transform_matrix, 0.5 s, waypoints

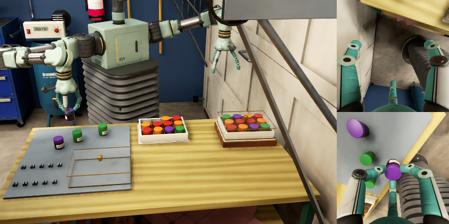R 259 -422 125, 0 0 -100, -83 55 0, 34, tips 0 -25 146, 22 13 146, -21 12 146. L 490 305 234, 0 0 -100, 22 -98 0, 142, tips 0 82 147, 71 -41 147, -71 -41 147. Base. Camera 1550 -906 769, -69 56 -45, 63 78 0
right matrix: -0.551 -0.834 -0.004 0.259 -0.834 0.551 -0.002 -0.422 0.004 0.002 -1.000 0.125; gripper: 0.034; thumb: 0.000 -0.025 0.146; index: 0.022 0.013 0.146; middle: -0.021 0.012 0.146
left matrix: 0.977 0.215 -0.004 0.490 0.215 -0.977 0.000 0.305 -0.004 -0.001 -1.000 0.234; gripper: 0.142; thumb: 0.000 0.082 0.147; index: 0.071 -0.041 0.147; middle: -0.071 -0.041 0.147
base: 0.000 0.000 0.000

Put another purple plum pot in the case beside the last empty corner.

right matrix: -0.942 -0.337 -0.004 0.370 -0.337 0.942 0.000 -0.261 0.004 0.001 -1.000 0.125; gripper: 0.019; thumb: 0.000 -0.014 0.142; index: 0.009 0.004 0.141; middle: -0.008 0.004 0.140
left matrix: 0.976 0.216 -0.003 0.490 0.216 -0.976 -0.001 0.306 -0.003 0.000 -1.000 0.235
